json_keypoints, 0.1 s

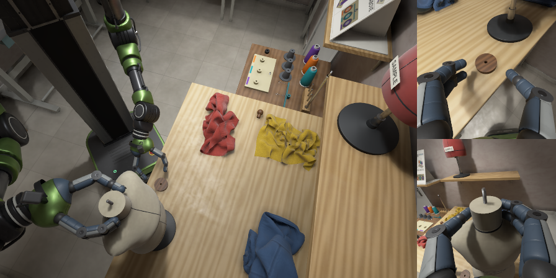R 701 2 457, 53 84 -13, 84 -54 0, 46, tips 0 -32 145, 12 30 146, -12 33 147. L 517 93 45, 83 -4 -56, -14 -98 -15, 70, tips 0 44 145, 12 -43 147, -12 -43 146. Camera 863 104 926, -37 25 -89, 52 86 3
{"right": {"points": [637.1, -98.5, 472.2, 673.1, 19.6, 456.7, 729.0, -16.0, 456.5], "thumb": [0.0, -32.0, 144.8], "index": [11.5, 29.8, 146.3], "middle": [-11.5, 32.8, 146.6]}, "left": {"points": [418.1, 97.4, 112.8, 510.7, 49.3, 38.6, 523.6, 136.9, 52.0], "thumb": [0.0, 43.8, 144.9], "index": [11.5, -42.8, 146.6], "middle": [-11.5, -42.9, 146.3]}}

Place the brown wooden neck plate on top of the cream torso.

{"right": {"points": [636.5, -97.9, 471.7, 678.7, 16.3, 456.1, 722.1, -11.5, 455.7], "thumb": [0.0, -8.9, 138.6], "index": [11.5, 10.0, 140.5], "middle": [-11.5, 11.9, 141.6]}, "left": {"points": [421.2, 97.8, 110.2, 514.0, 51.3, 36.2, 526.5, 135.8, 49.1], "thumb": [0.0, 40.8, 144.9], "index": [11.5, -40.8, 146.6], "middle": [-11.5, -40.9, 146.3]}}
